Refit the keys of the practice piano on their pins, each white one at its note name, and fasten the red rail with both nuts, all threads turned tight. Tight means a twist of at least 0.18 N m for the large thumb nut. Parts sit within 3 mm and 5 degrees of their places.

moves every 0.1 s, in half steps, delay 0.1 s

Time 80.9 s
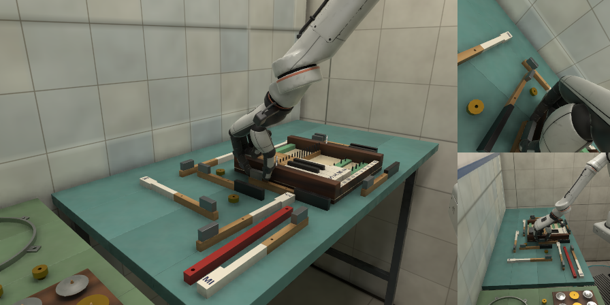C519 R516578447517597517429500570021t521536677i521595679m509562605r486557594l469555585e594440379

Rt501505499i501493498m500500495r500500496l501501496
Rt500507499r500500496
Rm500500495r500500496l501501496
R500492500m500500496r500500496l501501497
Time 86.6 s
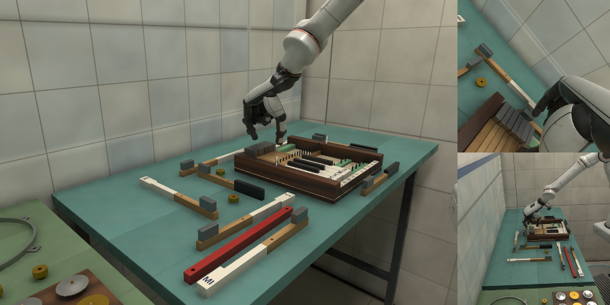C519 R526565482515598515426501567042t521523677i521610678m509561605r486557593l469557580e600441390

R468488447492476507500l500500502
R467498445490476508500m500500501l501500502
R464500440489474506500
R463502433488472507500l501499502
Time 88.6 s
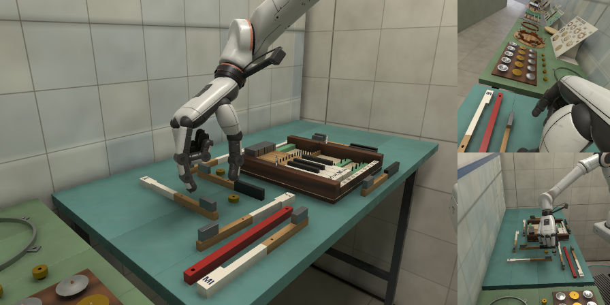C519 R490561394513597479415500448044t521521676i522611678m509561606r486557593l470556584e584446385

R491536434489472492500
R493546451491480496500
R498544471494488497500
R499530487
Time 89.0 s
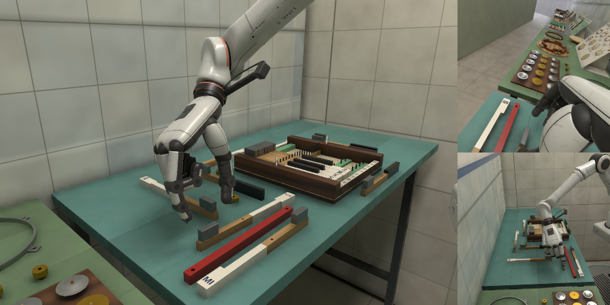C519 R488567382522595476426500433044t521521676i522611678m509561606r486557593l470556584e574453385

R501516497
R503506501498500501500
hold
hold
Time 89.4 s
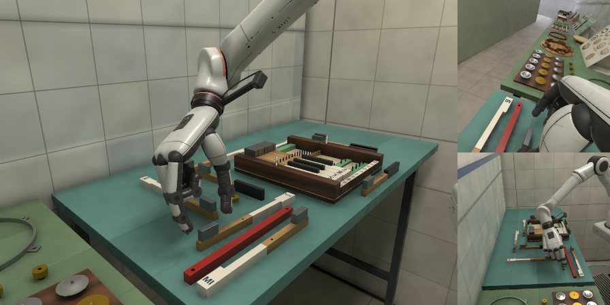C519 R488571380523594475427500431044t521521676i522611678m509561606r486557593l470556584e571455386

R503508501t500503501i500497500
R504516503500498500500t500506501i500495500
R504524503i500495500
R503528501t500506500i500494500
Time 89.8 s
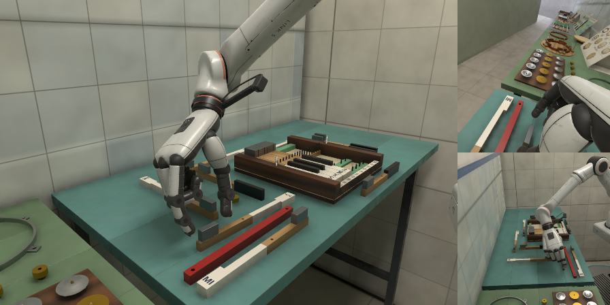C519 R489573380523594475428499431038t521525677i522608678m509561606r486557593l470556584e571456387

R503522501t500505500i500494500
R500512500t500505500i500494500
R500506500t500505500i500494500
Rt500505500i500494500
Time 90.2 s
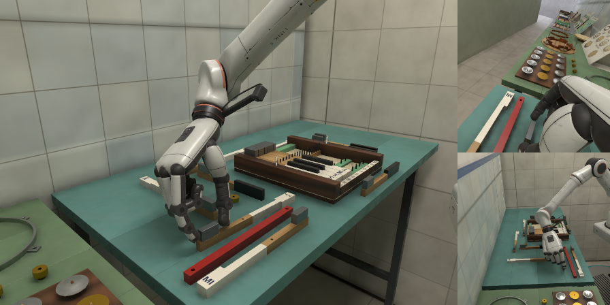C519 R489577381523594475428499431030t521531677i522602678m509561606r486557593l470556584e569458387

Rt500506500i499494500
Rt500506500i499494500
Rt500506500i500493500
Rt500503499i500496499
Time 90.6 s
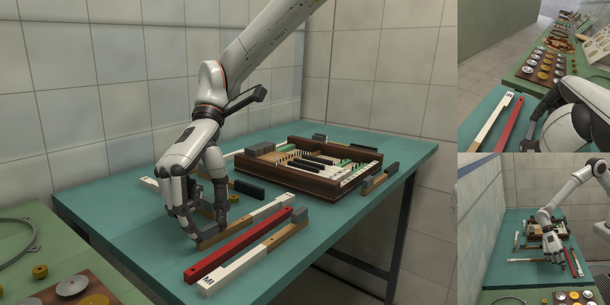C519 R489577381523594475428499431020t521537677i521595679m509561606r486557593l470556584e569458387

Rt500506498i501493498m500500496r499500497l500500498
Rm500499495r499500496l500500496
Rt501509498i501492498r500500496
Rm500500495r500500496l501501496
R502498499m500500495r500501496l501501497
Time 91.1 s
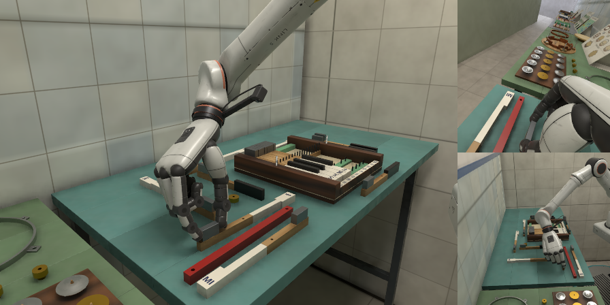C519 R489577381523594475428500431019t521537677i521594678m509561602r486557590l470556581e569458387

R502490499r500501496l501501497
R501478502m500501496r500501496l500501497
R503454510500504500500
R506430524502510499500
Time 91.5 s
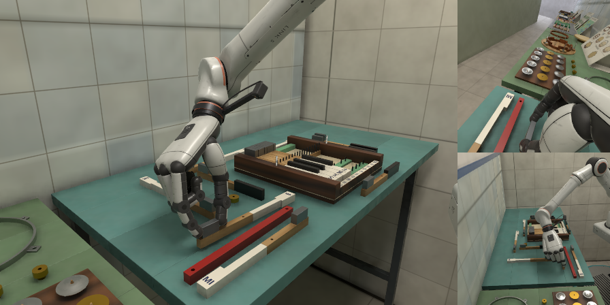C519 R489576380523594475428499431019t521537677i521594678m509561596r486558586l470557577e570457387

R509418550502520499500m500501498r499502498
R514420575500530500500
R521440596499538498500
R527464606501544497500
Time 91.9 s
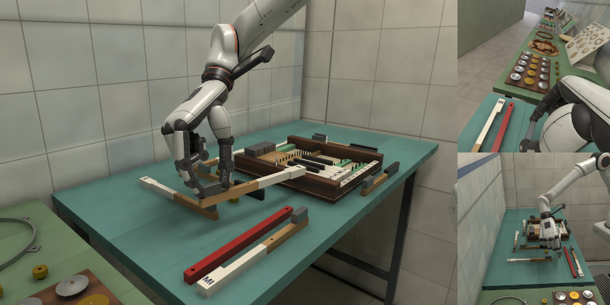C519 R491558391519594472418499442020t521537677i521594678m510563593r486559583l469558575e580449387

R530484612501546497500
R532496615501544497500
R537502617503544496500
R542504616503546496500
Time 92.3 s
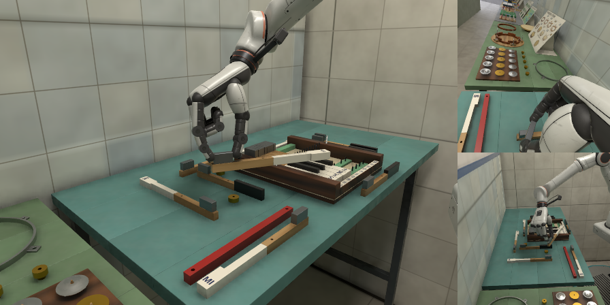C519 R496553415510594467404500473020t521537677i521594678m510563592r485560583l469558575e589446391

R543504615504544498500
R548504615504544498500
R553502617504546498500
R554502614503544496500
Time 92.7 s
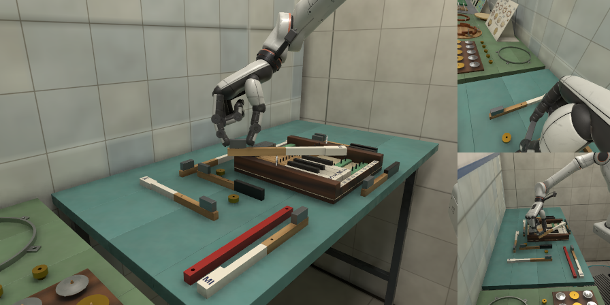C519 R504553437501594465400502503020t521537677i521594678m510563592r485560583l469558575e596445396

R557502612503544496500
R562504612503546496500
R565502610504546498500
R565504606504544498500
